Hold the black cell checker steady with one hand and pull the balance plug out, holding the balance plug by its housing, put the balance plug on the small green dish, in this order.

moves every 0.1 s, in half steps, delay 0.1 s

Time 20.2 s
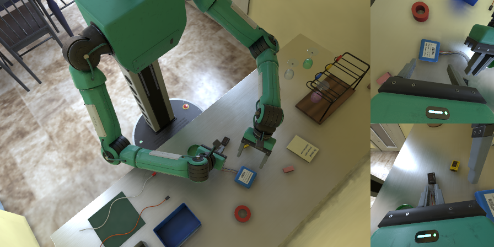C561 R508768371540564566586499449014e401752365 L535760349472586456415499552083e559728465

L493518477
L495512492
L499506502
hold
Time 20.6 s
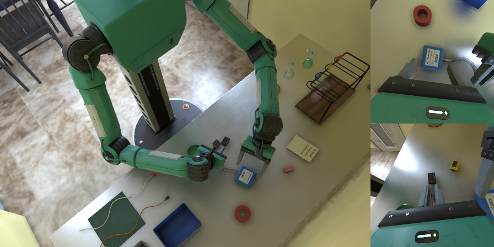C561 R508768371540564566586499449014e401752365 L534763342473586456415500552083e555727459

hold
hold
L499510502
L499522502
L498530503
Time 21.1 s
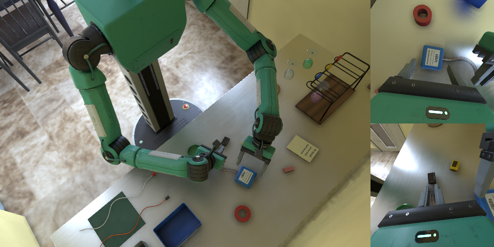C561 R508768371540564566586499449014e401752365 L534765342473586456415500552083e555728459

L498532503
L499526502
L499516502
hold
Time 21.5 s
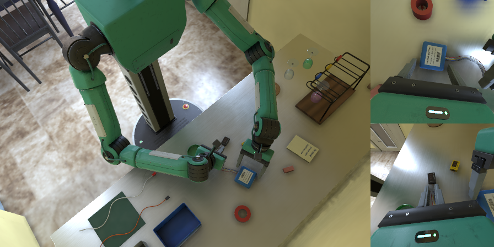C561 R508768371540564566586499449014e401752365 L534771342473586456415500552083e554730460

hold
L499498502500500500493
hold
L499498502500500500493
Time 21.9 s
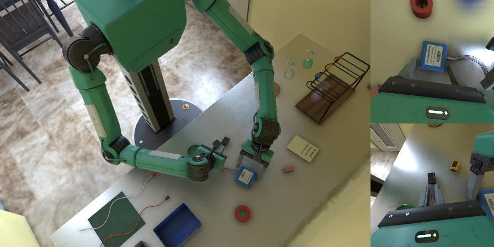C561 R508768371540564566586499449014e401752365 L534772342473586456415500552083e553730460

L499498502500500500493
L499498502500500500493
L499498502500500500493
hold
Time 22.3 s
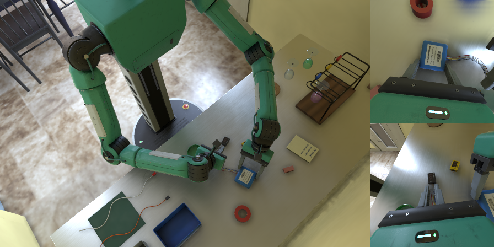C561 R508768371540564566586499449014e401752365 L534772342473586456415500552068e553730460

hold
L499498502500500500493
L499498502500500500504
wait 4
R496490502497494501500 L488498504
R494482501494486501500 L477498507500498500500
R490474501493478500500 L466498509
